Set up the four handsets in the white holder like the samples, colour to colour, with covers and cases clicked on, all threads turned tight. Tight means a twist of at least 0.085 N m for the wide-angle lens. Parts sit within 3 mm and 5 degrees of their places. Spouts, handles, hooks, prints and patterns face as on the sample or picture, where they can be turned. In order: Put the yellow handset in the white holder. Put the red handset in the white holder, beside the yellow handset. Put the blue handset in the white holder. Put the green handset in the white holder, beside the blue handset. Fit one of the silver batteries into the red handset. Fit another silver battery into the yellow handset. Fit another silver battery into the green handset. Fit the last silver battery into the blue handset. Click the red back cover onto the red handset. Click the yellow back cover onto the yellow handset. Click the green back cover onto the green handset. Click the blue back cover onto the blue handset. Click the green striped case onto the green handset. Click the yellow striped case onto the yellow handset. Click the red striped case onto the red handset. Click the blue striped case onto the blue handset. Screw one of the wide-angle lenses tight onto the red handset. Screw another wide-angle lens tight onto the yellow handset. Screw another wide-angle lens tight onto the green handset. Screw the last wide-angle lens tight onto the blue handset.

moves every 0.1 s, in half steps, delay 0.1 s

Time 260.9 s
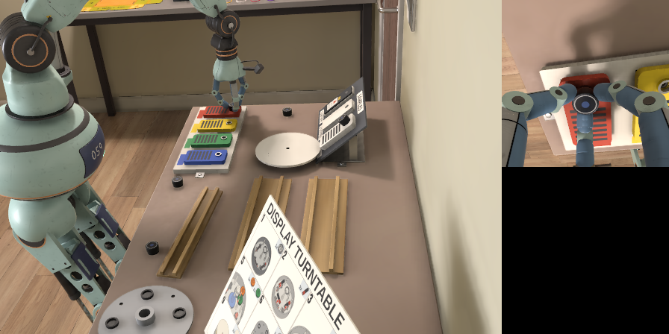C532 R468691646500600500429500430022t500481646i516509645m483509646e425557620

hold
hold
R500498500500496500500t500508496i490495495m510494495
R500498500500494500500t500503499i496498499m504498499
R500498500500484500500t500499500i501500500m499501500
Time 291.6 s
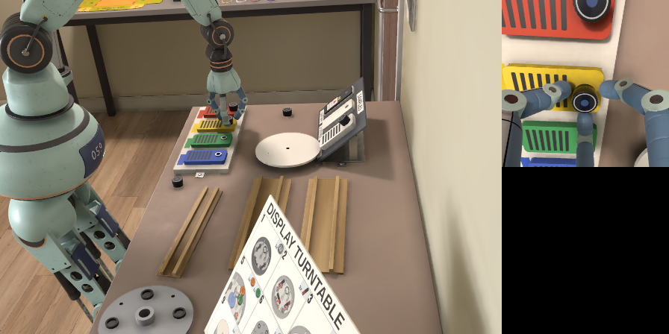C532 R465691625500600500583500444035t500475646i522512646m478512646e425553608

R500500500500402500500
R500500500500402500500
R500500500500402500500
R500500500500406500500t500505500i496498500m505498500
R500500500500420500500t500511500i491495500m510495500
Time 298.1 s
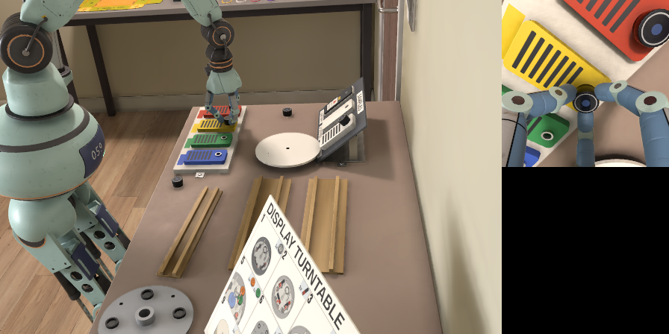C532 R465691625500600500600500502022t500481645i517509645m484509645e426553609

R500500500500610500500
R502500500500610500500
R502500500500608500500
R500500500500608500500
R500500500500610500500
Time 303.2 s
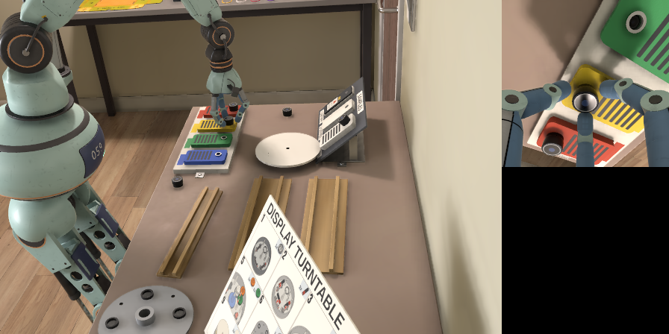C532 R466691625500600500400500509035t500475647i522512647m478513647e426553609

hold
R500500500500476500500t500511500i490495500m510494500
R500500500500456500500t500505498i493496497m507496497
R500500500500466500500t500504500i496498500m503498500
R500500500500484500500t500506498i494496497m507497497
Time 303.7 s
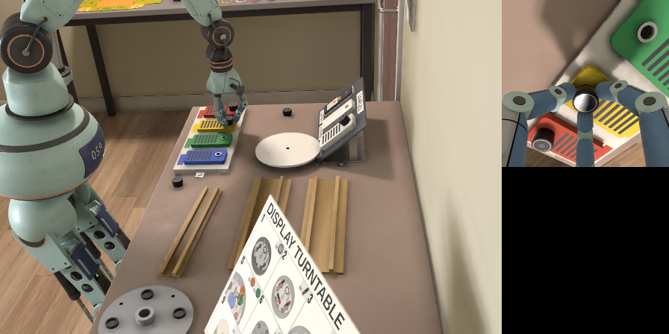C532 R466691625500600500400500491024t500480647i517510647m482510647e426553609

R500498500500498500500t500514494i484490492m517491492
R500498500500510500500t500521489i475485484m526486484
R500500500500532500500t500521489i474485483m527485483
R500500500500556500500m526485483
R500500500500580500500
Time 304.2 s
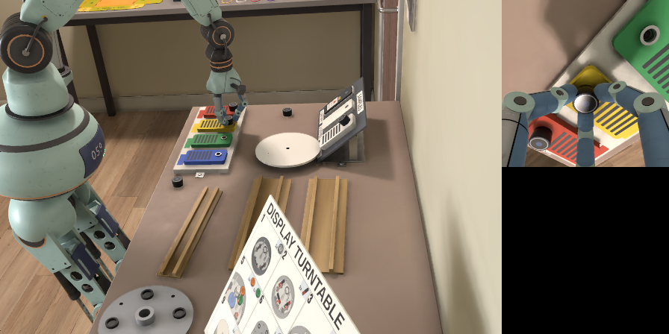C532 R465691625500600500400500496021t500482646i516509646m484510646e426553609

R500500500500600500500
R500500500500606500500
R500500500500606500500
R500500500500608500500
R500500500500608500500
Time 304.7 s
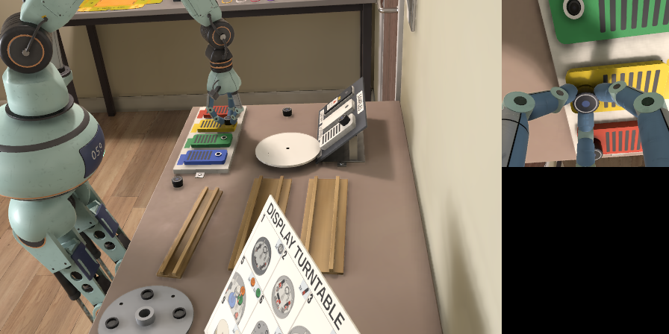C532 R465691625500600500435500576021t500482646i516510646m484510646e426553609

R500500500500608500500
R500500500500608500500
R500500500500606500500
R500500500500606500500
R500500500500608500500
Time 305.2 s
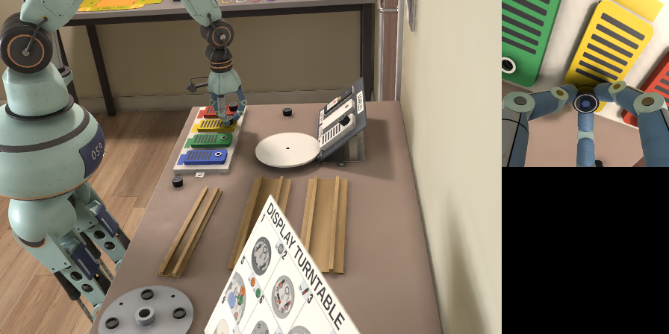C532 R465691625500600500531500595021t500482646i516510646m484510646e426553609

R500500500500610500500
R502500500500608500500m525484483
R502500500500608500500
R500500500500608500500
R500500500502608500500
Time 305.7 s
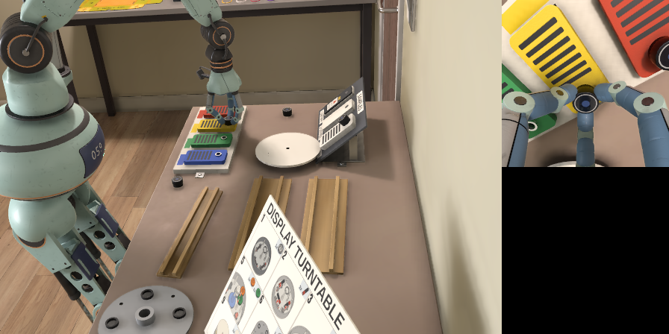C532 R466691625500600499597500523021t500482646i516509646m484509646e426553609

R500500500502606500500
R500500498500608500500
R500500500500608500500
R500500500500606500500
R500500500500594500500
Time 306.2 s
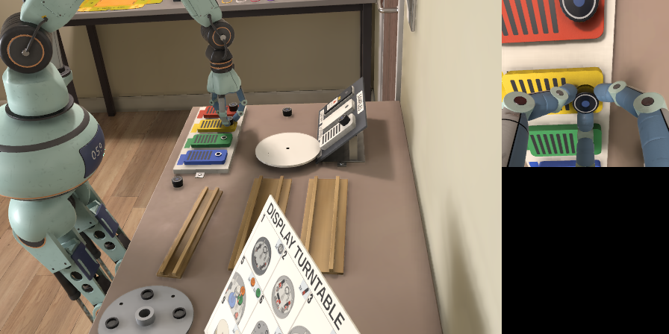C532 R465691625500600500570500429021t500482646i516509646m484509646e426553608

R500500500500578500500
R500500500500562500500
R502500500500548500500m523483484
R502500500500528500500
Ri471490482m520480484
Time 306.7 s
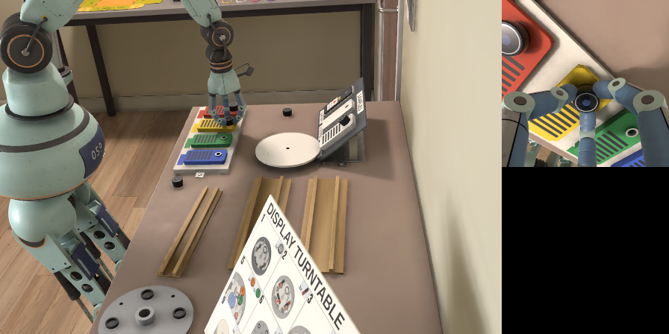C532 R465691625500600500509500400021t500482646i519506646m487511646e426553609

hold
Ri470491482m519479484
R502502500500504500500
R502502500500520500500i470492482m519478484
R502500500500534500500
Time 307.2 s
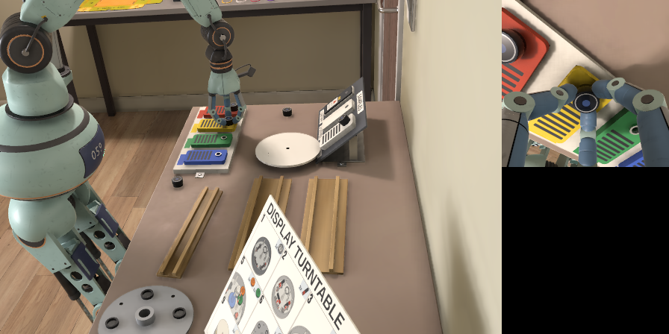C532 R465691625500600500502500400021t500482646i518506646m487512646e426553609

R500500500500526500500i469494483m518476484
hold
R500500498500504500500t501521489i468497483m516474484
hold
Rt501516492i475495487m515480487
Rt500505498i491499497m505493497
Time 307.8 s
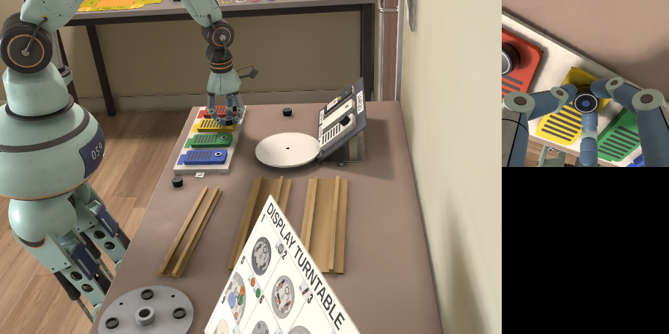C532 R465691625500600500488500401021t500482646i518504646m487513646e426553608

Rt500499500i501501500m499500500
R502500500t500497500i502502500m497501500
Rt500496500i504503500m496502500
Rt500493499i505507500m491502500
Rt500494500i503507501m491500501
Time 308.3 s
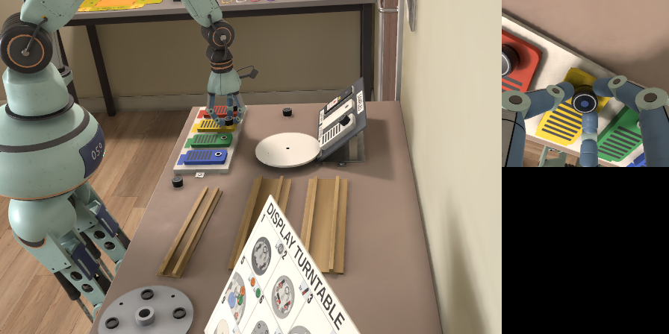C532 R466691624500600500487500401029t500477646i522506646m484515646e426553608

Rt500497500i501506500m494499500
Ri500503500
R500492500i500502500m499499500
R500482500
R500474500
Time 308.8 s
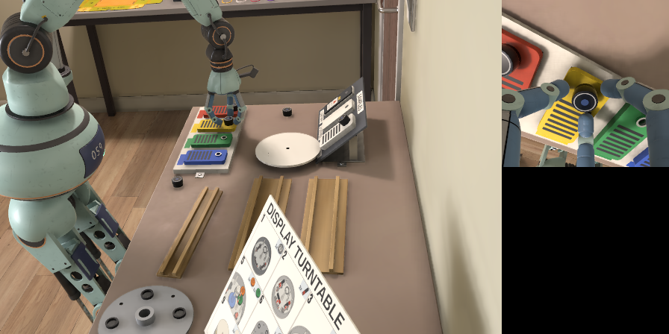C532 R466690624500600500487500401039t500473646i524513646m476514646e426553608

R500472500
R498480500
hold
hold
hold
R514492507500486500500t500499500i501501500m499500500
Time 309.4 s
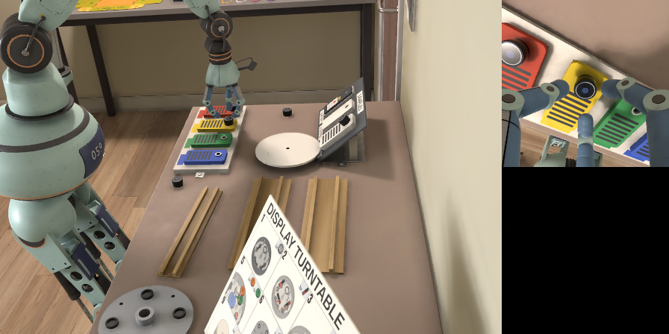C532 R465685624500600500487500401039t500473646i524513646m476514646e423549607

R528484513500470500500
R541476518500452500500
R553472524500440500500
R561474528500432500500
R565482528500430500500
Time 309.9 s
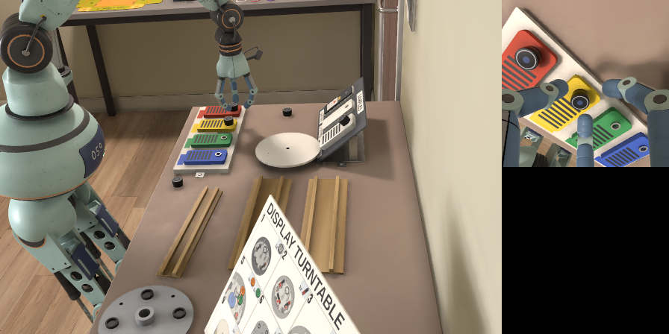C532 R474680628500600500521500402041t500472646i524514646m475514646e423550609

R569492531500430500500
R571498531502428498500
R569508531502428498500
R567516530500428498500
R563526528500430498500
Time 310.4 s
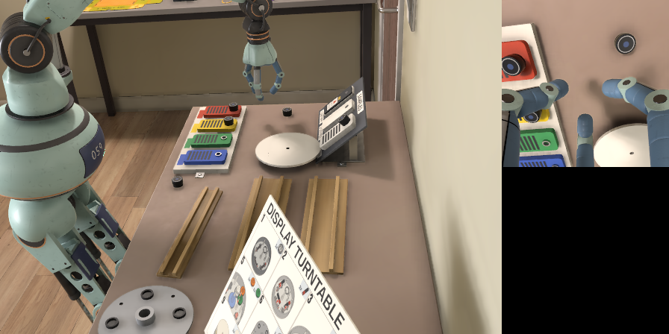C532 R493678637500600500578500437041t500472646i524514646m475514646e431561612

R555532524500434500500
R543530520500448500500
R531520515500464498500
R516510507502480498500
hold
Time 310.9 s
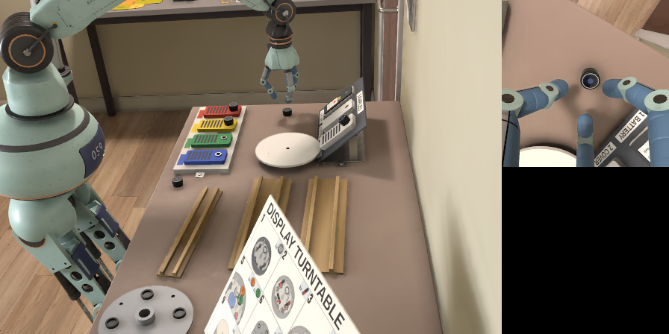C532 R506685643500600499599500486041t500472646i524514646m475514646e438577617

hold
hold
R500502500500494500500
R500506500500486500500
R500510500500478500500
